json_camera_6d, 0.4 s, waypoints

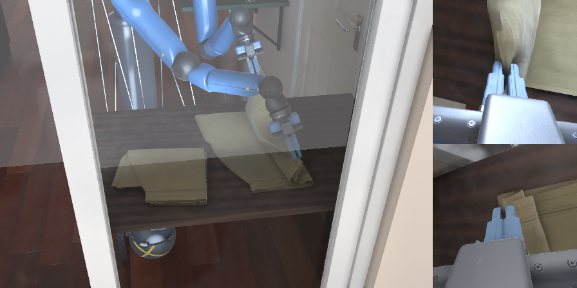R 251 31 1568, 38 91 16, -92 37 9, 5. L 147 -252 1846, 29 95 14, -96 29 1, 9. Base. Camera 1037, 0 -82 -58
{"right": {"position": [0.251, 0.031, 1.568], "rotation": [-0.019, 0.181, -0.983, -0.924, 0.372, 0.086], "gripper": 0.005}, "left": {"position": [0.147, -0.252, 1.846], "rotation": [0.027, 0.140, -0.990, -0.958, 0.286, 0.014], "gripper": 0.009}, "base": [0.000, 0.000, 0.000]}

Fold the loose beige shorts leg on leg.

{"right": {"position": [0.237, 0.042, 1.572], "rotation": [-0.041, 0.195, -0.980, -0.902, 0.414, 0.121], "gripper": 0.000}, "left": {"position": [0.122, -0.231, 1.856], "rotation": [0.030, 0.208, -0.978, -0.953, 0.300, 0.035], "gripper": 0.005}, "base": [0.000, 0.000, 0.000]}
